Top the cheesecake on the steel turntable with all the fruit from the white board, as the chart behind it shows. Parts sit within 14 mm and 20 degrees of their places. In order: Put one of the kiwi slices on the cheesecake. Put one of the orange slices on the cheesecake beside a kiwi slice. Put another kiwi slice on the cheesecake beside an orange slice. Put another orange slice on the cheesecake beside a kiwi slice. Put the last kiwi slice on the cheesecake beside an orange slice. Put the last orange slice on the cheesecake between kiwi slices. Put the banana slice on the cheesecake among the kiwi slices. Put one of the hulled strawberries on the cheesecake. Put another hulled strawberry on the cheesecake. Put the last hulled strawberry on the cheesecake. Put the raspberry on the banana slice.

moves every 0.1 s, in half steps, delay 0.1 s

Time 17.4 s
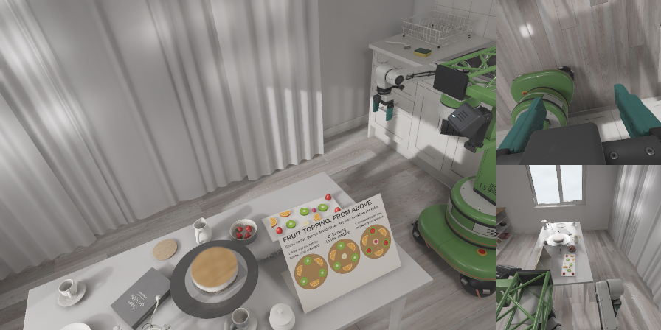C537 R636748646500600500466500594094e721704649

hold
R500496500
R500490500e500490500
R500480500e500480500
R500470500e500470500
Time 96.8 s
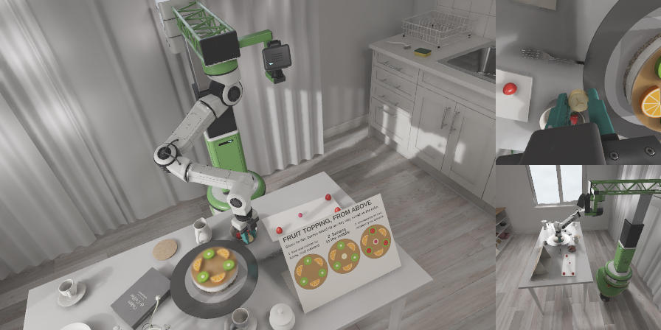C537 R455763473500600501429500430027e390687525

R398486435500492500500e475466510
R400488437498494500500e484470503
R412494444498494500500
R423498451500494500500
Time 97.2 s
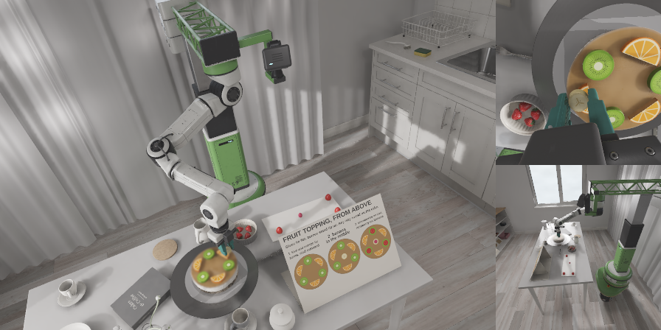C537 R435761460500600501433501426027e386681527

R439508460500494502500
R452516469
R473528484
R490534495
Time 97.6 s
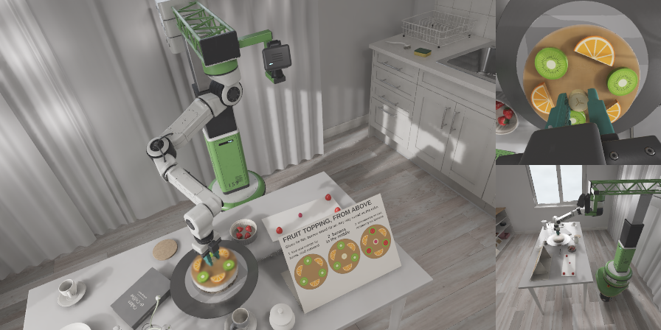C537 R425764453500600501435500424027e387681526

R500530500
R500520500500500500513
R502510500
hold
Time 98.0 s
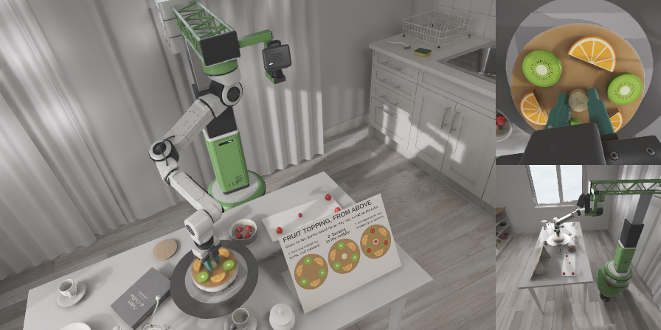C537 R425769453500600501435501424029e388684526

hold
hold
hold
hold
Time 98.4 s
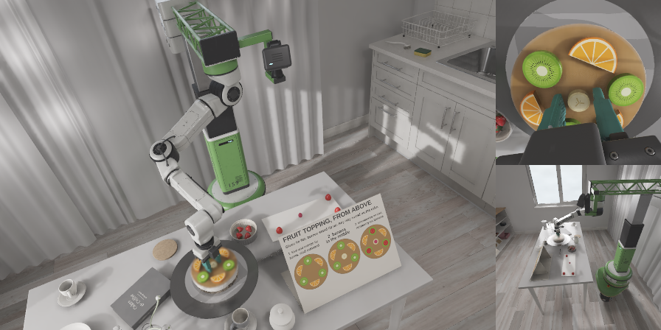C537 R425769453500600501435501424040e388684526

hold
R500488500e496486498
R502476502
R515472513
R534476528500500500503
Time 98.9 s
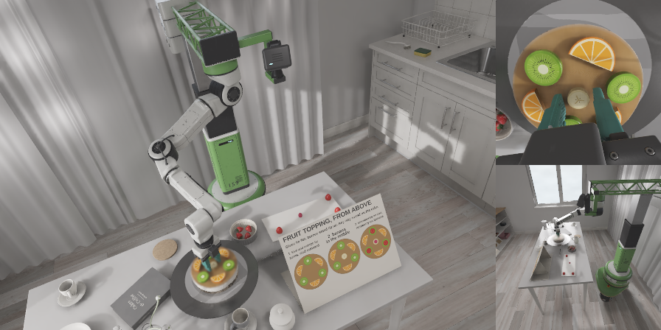C537 R425766453500600501435500424040e387682526

R561482546
R582490562e495506508
R595498573e502512504
R597504577e508518501
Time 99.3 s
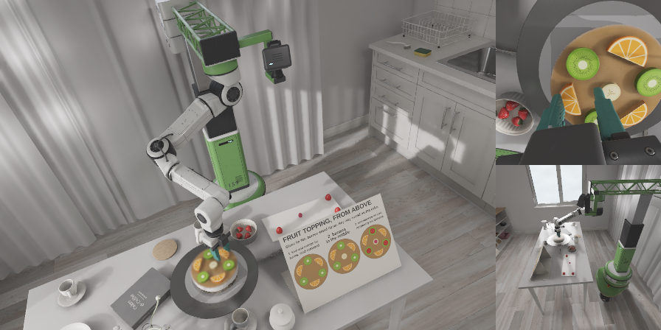C537 R439763464500600500435500424043e386683528

R599506577e514524497
R599508577e521530491
R601510577e529534486
R601512577e535536482
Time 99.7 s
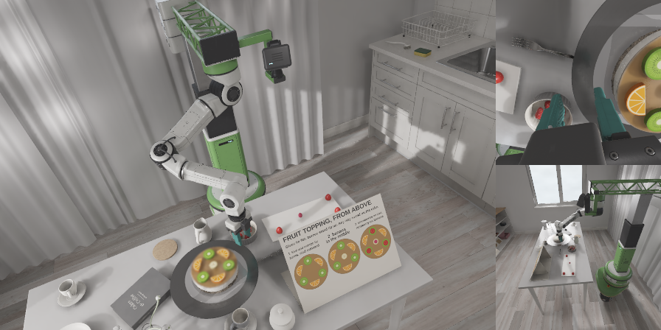C537 R459764480499600500435500424043e390689526

R599512577e543540481
R599514577e550542479
R599514577e558544478
R599514577e566546476
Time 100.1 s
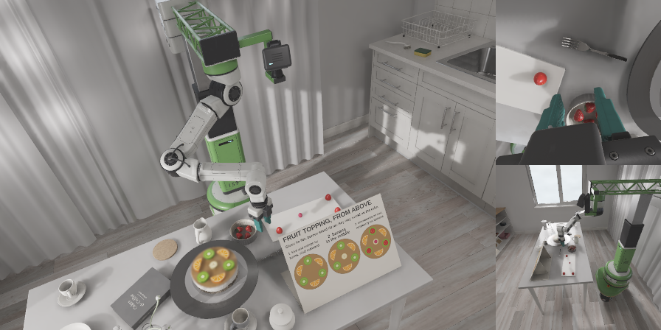C537 R480767497499600500435500424043e401697522

R599516575e574548479
R599518577e579548481
R599518577e585548486
R599518577e591548490
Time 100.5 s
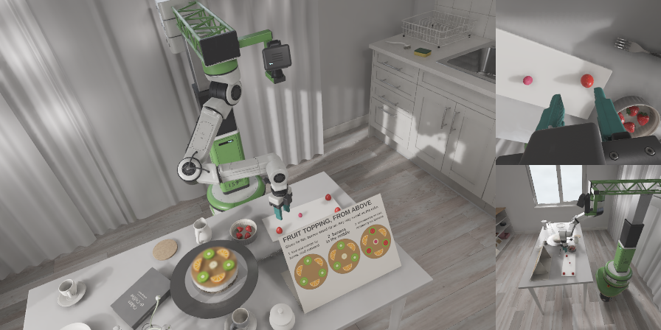C537 R501771514499600501435500424043e418708518

R597520575e597546495
R597522575e600544501
R597524575e602542509
R597524575e603540515
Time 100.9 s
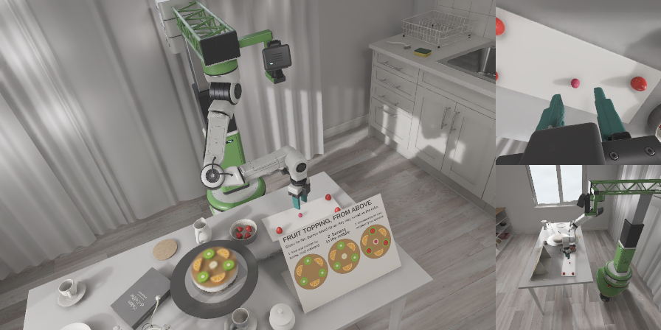C537 R521775530499600501435500424043e439717519

R597528575e603536521
R595530573e602530527
R584530566e590522528
R570528555e572516527
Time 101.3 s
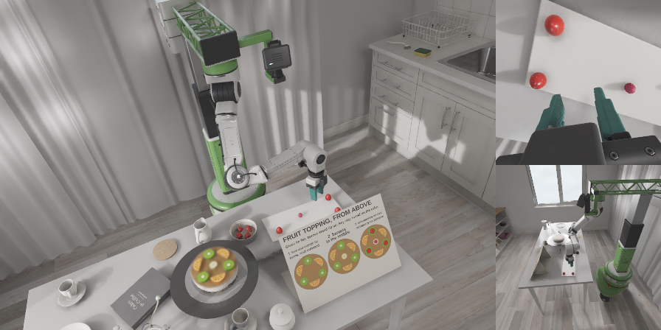C537 R540781546499600501435500424043e461723524

R550522537e551512520
R531514522
R513506509
hold
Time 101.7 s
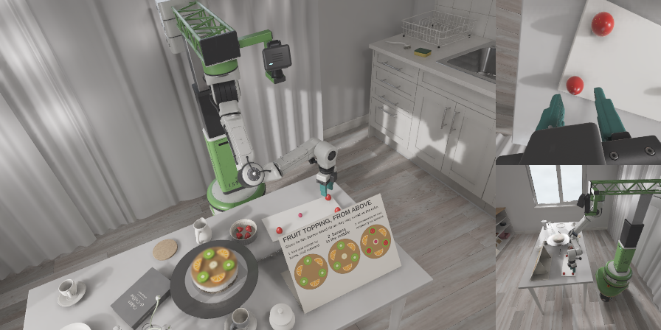C537 R550786554499600501435500424043e469725528

hold
hold
R500510498
R500524498
R500540498
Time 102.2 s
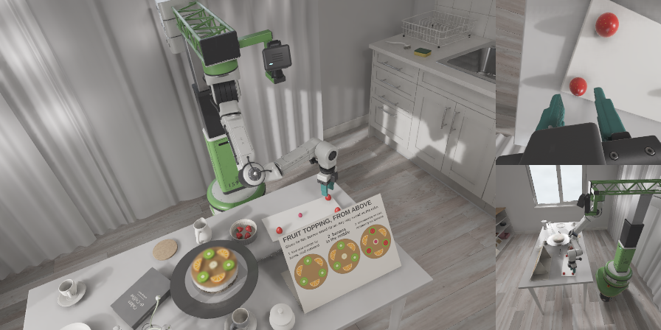C537 R550787554499600501435500424043e468726528

R502546498500500500497
R502538500500500498496
R500524500
R498510500
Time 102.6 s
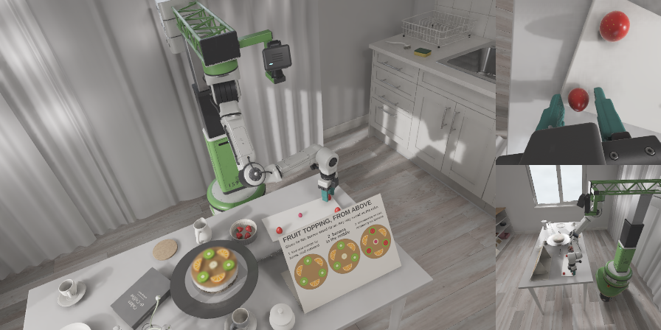C537 R550795554500600501435501424043e468728531

hold
R500500500500500500497
hold
R500500500500500500497
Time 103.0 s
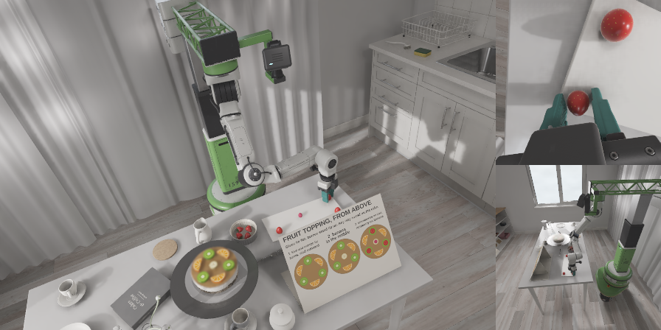C537 R550796553500600501435501424036e468728531

hold
R500498500500500500497
hold
R500498500500500500497
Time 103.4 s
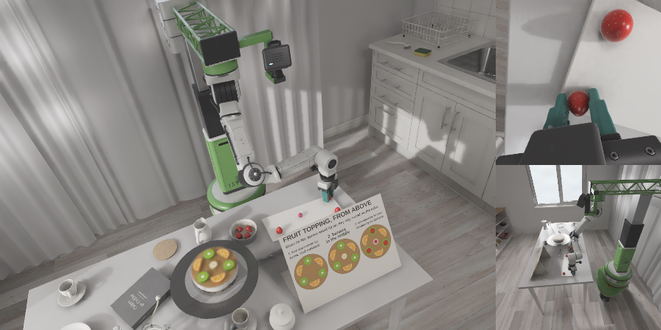C537 R550796553500600501435501424030e468728531

R500500500
hold
R500498500
R500492500
R500480500e503490490
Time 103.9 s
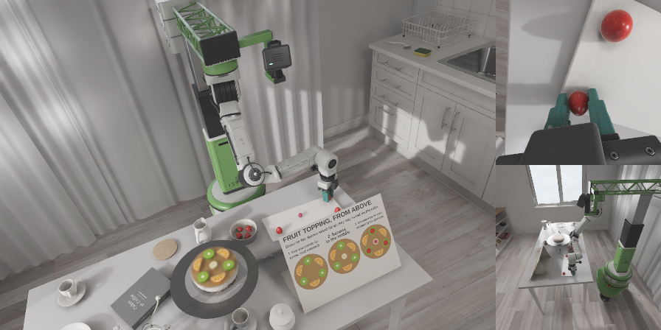C537 R550796553500600501435501424028e468728531

R500462500
R500448500
R498450502
R498460500
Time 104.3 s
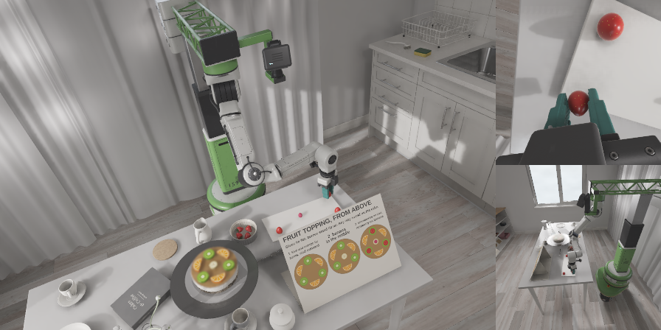C537 R550787554500600501435501424028e468725528

R500478500
hold
hold
hold
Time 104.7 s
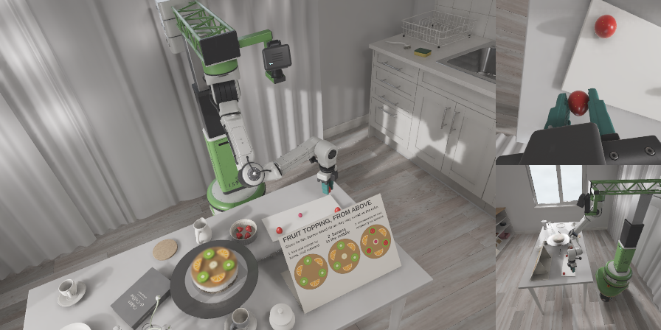C537 R550784553500600501435501424028e468725528

R491494491
R479486481
R458476463500502502500e457488477
R441468450500504502500e438484472
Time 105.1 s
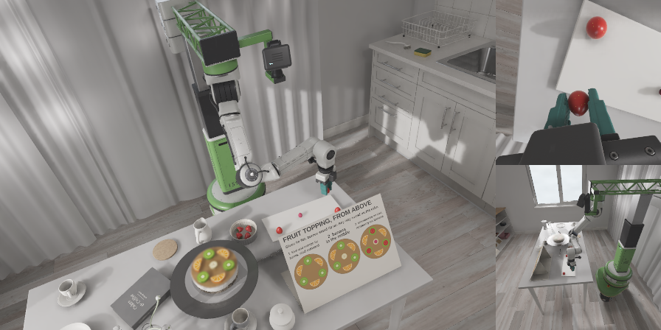C537 R544780548500600501434500425028e463724525

R424462433500506500500e416480472
R411462422500506500500e401474475
R406466415500506500500e395470479
R404468415500506502500e397466485
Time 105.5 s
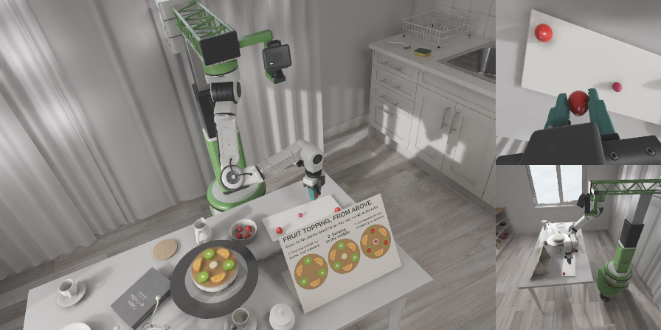C537 R526773531501600501431501428028e444719520

R404470415500506502500e400464491
R404472415500508502500e404462497
R404474415500508502500e408460502
R404474415500506500500e411456506
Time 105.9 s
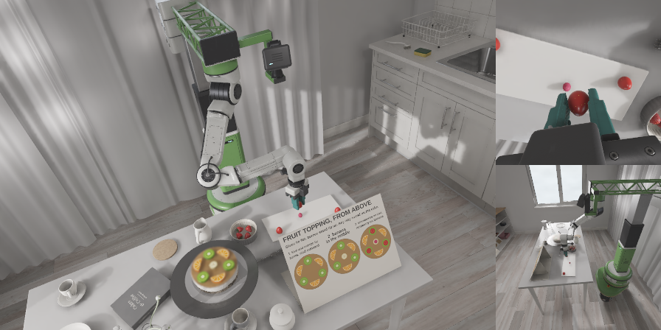C537 R509768515500600500428500431028e423711518

R406476415500506500500
R404476415500506500500
R404478415500506502500
R402480413500506502500
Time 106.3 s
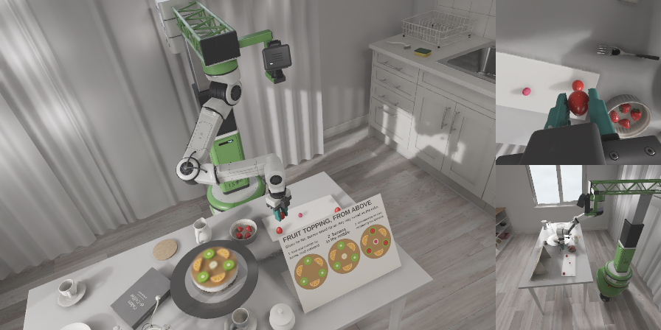C537 R489763496500600500425500434028e406703521

R404482413500506500500e447460514
R404482413500508500500e453458511
R404482415500508502500
R404484415500506502500
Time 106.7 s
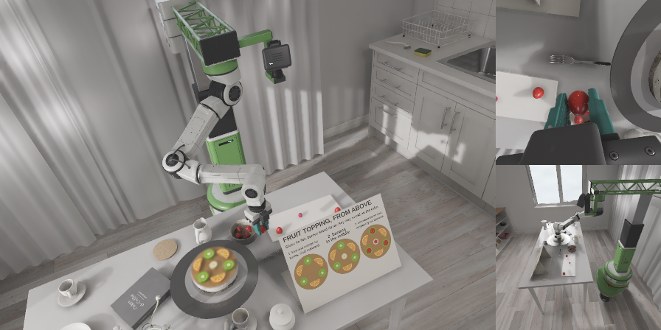C537 R466759475500600501421500439028e397694523

R404488413498506500500
R406490415498506500500e482472501
R413494426500506500500e490474495
R426498435500504500500e497480492
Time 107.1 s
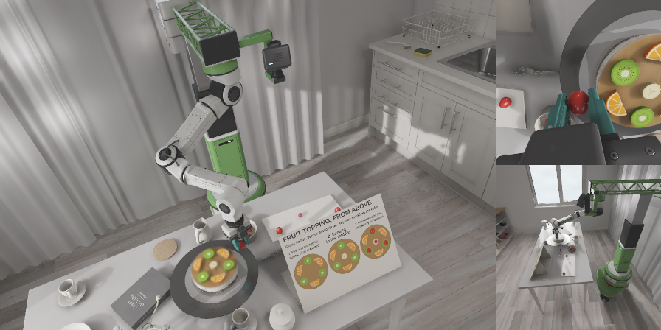C537 R450757460500600501419501441028e393689523

R441506448498504500500e503490492
R455516461
R473530478500502502500
R491540491
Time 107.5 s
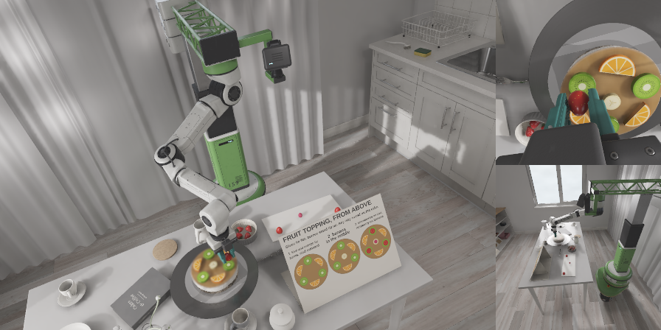C537 R440761451500600501418501443028e394688522

R500534498
R500522500498500500512
hold
R502504502
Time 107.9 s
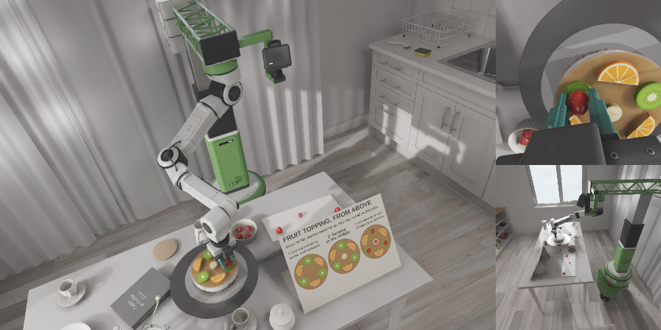C537 R440766451500600500418500443036e395691522

hold
R500500500
hold
hold
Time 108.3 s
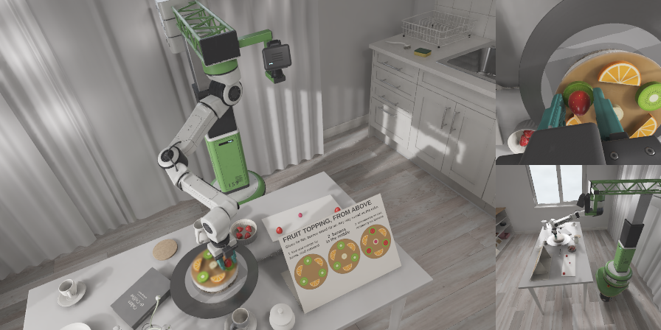C537 R440766451500600500418500443040e395691523

hold
R500486500
R500472500
R502456502
R508450507e486472497
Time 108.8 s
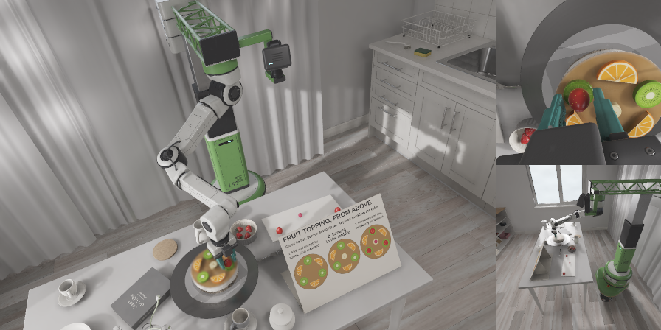C537 R440763451500600500418500443040e394689522

R527462518
R552484534502500500503
R579502552
R596512563e518524497
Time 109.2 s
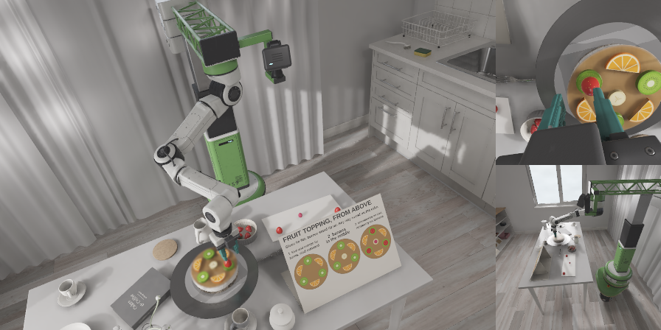C537 R448756456500600501418500443040e394689522

R605520569e524528494
R608522568e533530488
R607526570e541538489
R607526570e547538487
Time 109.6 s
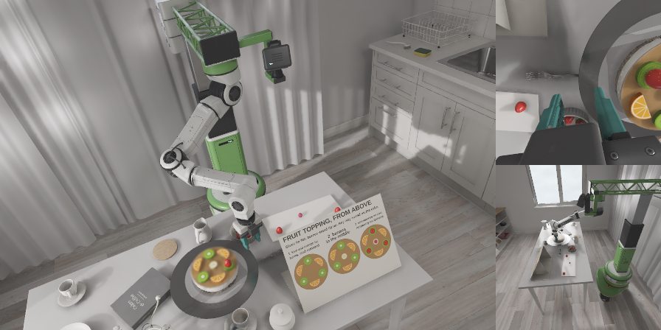C537 R469761471500600501418500443043e401695520

R607528570e553540486
R607528570e559540484
R605528569e565538484
R606528567e571538487
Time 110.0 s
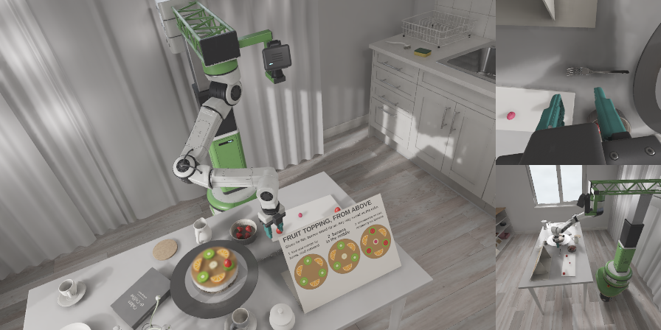C537 R491767486499600501418500443043e414703517

R606530567e577538489
R605532569e583538492
R605530569e586536496
R606530567e590532498
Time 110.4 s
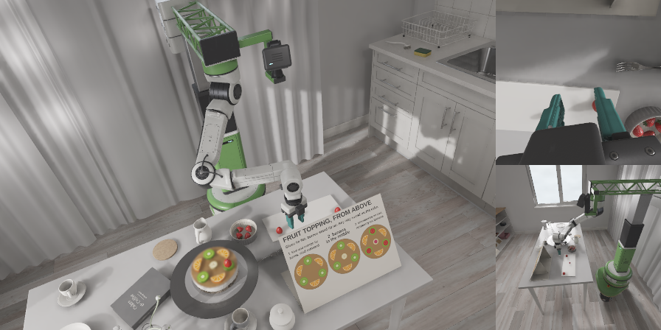C537 R513773501499600501418500443043e432711515

R606530567e594530502
R605530569e598526509
R607530570e599522513
R606528567498500498500e601518515
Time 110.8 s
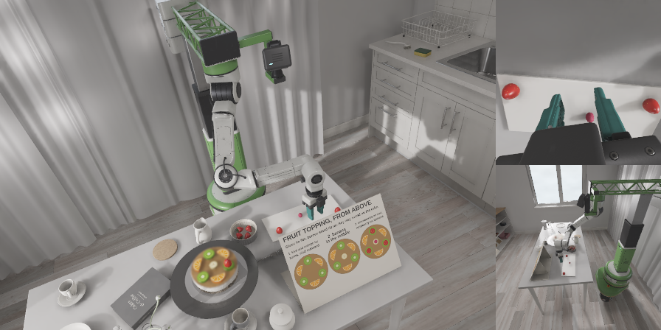C537 R535780516499600501418500443043e453717517

R594526561e591514518
R579520552e579508517
R558514536e555502514
R537508523
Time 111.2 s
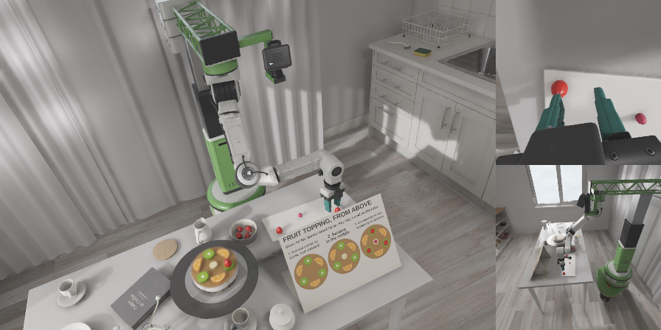C537 R554785528499600500418500443043e470718521

R517502509
hold
hold
hold
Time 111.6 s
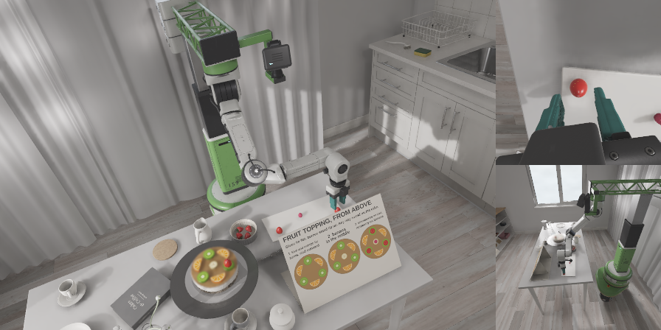C537 R557786530500600500418500443043e472718522

R498510500
R498524500
R498540502
R500546502500500500497
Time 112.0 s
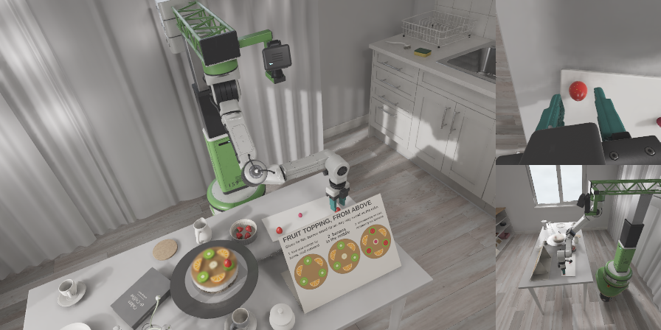C537 R557792531500600500418500443043e472720523

R500538502
R500524500
hold
R500502500500500500496
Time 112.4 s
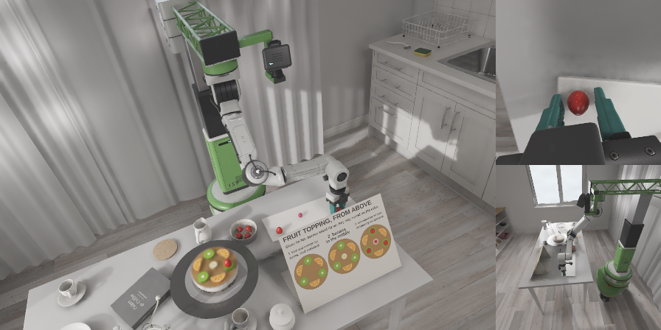C537 R557796530500600500417500444040e473722525

hold
R500500500500500500497
hold
R500500500500500500497
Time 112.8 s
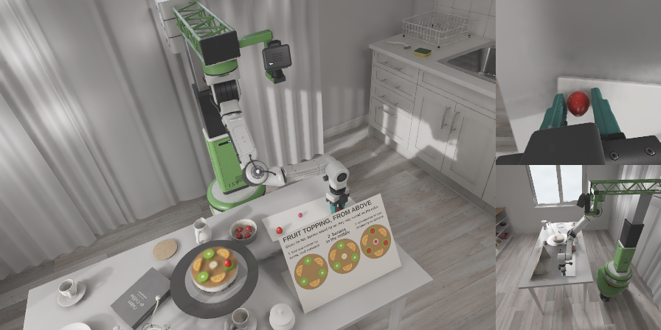C537 R557796530500600500417500444033e473722525

hold
R500498500500500500497
hold
R500498500500500500497
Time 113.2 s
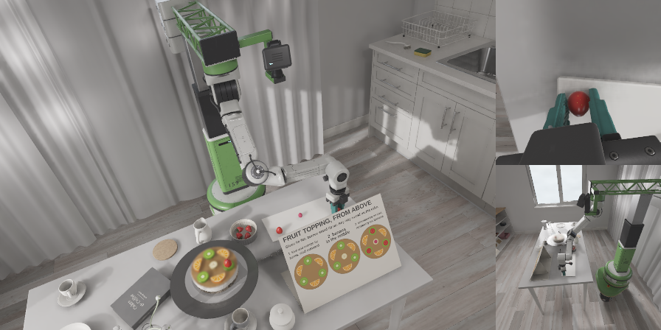C537 R557796530500600500417500444030e473722525

hold
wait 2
R500496502
R500488502
R500472500e497490488
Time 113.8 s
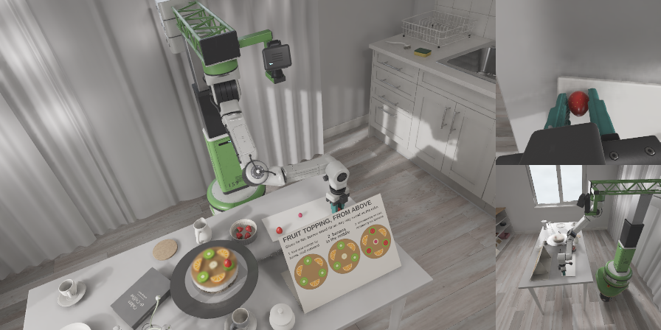C537 R557796531500600500418500443028e472722525

R500454500e495484482
R500448500e495484482
R498452498
R498468500
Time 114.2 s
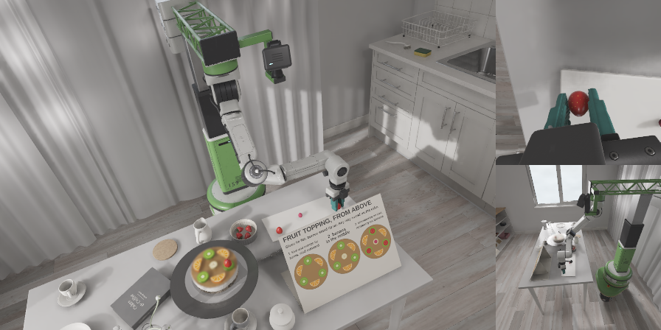C537 R557787531500600500418500443028e472719522

R500486500
hold
hold
R500498500
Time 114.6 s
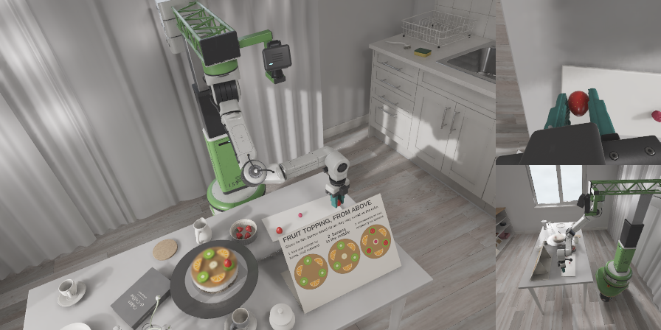C537 R557784530500600500417500444028e472718521

R498498500
R492492495
R481484489
R461470477
R442460466e439488480
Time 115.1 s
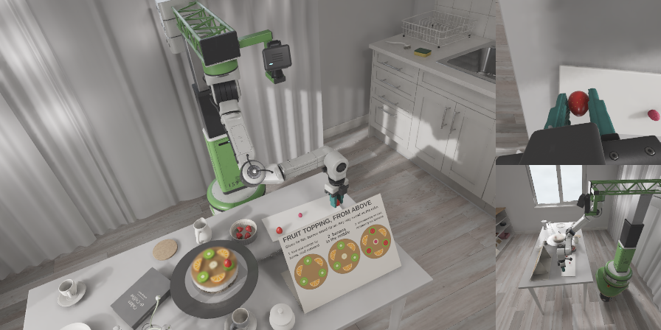C537 R554782529500600500418500443028e467718520

R421454452e419484476
R408454444e407482480
R400458439e401480485
R398462439e400478491
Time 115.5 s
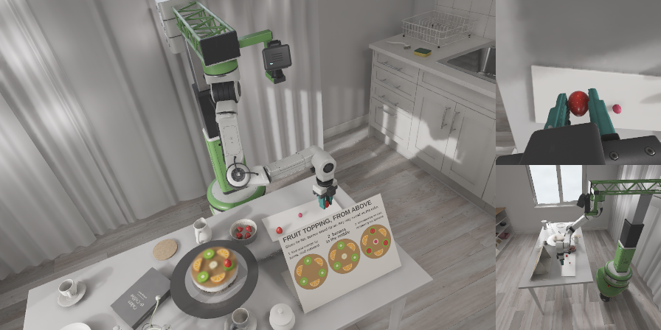C537 R537772518500600500418500443028e449714515

R396466437e400476495
R394472439e402474501
R394474437e405470505
R394476437e409468510
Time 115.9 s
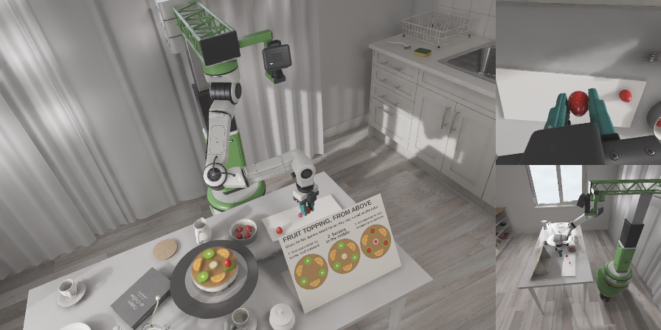C537 R516766504500600500418501443028e428709515

R394478435
R394480437
R394482437
R394484435e430464521
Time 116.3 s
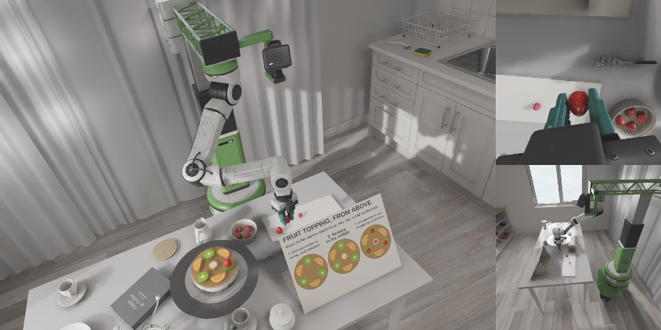C537 R494761490500600501418500443028e410703519

R394484435e436462520
R392486436e442466520
R392488436e450470521
R392488434e457470519
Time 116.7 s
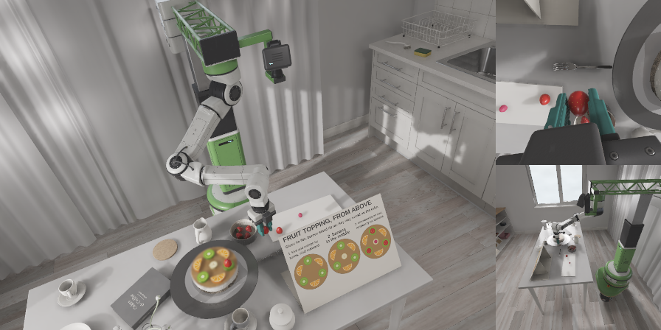C537 R471758476500600501418501443028e398696523

R394490435e465470516
R394492435e471472512
R394494437e477474508
R392494436e482476503
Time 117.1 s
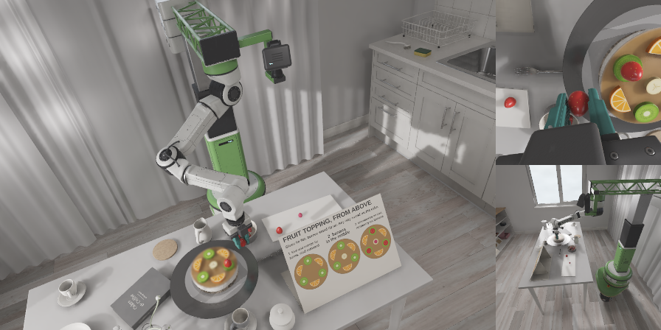C537 R449756462500600501418501443028e391690525

R394498437e490478497
R400500439e497480492
R412504446e503484488
R423508453e509490485
